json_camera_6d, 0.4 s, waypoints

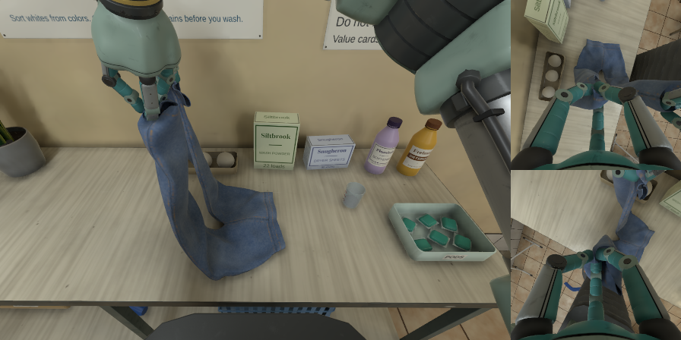R -166 -97 360, -27 49 83, 96 23 17, 2, tips 0 -11 145, 9 1 147, -6 4 147. L -165 -187 460, 45 66 60, 63 24 -74, 2, tips 0 5 146, 2 -8 146, -14 -3 144. Base. Head 0 42. Camera 1449, 0 -74 -67
{"right": {"position": [-0.166, -0.097, 0.360], "rotation": [0.105, -0.838, 0.535, 0.958, 0.229, 0.171], "gripper": 0.002, "thumb": [0.000, -0.011, 0.145], "index": [0.009, 0.001, 0.147], "middle": [-0.006, 0.004, 0.147]}, "left": {"position": [-0.165, -0.187, 0.460], "rotation": [0.633, -0.710, 0.308, 0.628, 0.238, -0.741], "gripper": 0.002, "thumb": [0.000, 0.005, 0.146], "index": [0.002, -0.008, 0.146], "middle": [-0.014, -0.003, 0.144]}, "base": [0.000, 0.000, 0.000], "head": [0.001, 0.732]}

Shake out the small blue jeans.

{"right": {"position": [-0.164, -0.098, 0.359], "rotation": [0.106, -0.838, 0.535, 0.958, 0.230, 0.171], "gripper": 0.039, "thumb": [0.000, 0.016, 0.127], "index": [-0.028, -0.016, 0.113], "middle": [0.030, -0.018, 0.111]}, "left": {"position": [-0.163, -0.188, 0.459], "rotation": [0.634, -0.709, 0.309, 0.628, 0.238, -0.741], "gripper": 0.036, "thumb": [0.000, -0.024, 0.124], "index": [-0.029, 0.016, 0.113], "middle": [0.018, 0.010, 0.120]}, "base": [0.000, 0.000, 0.000], "head": [0.001, 0.731]}
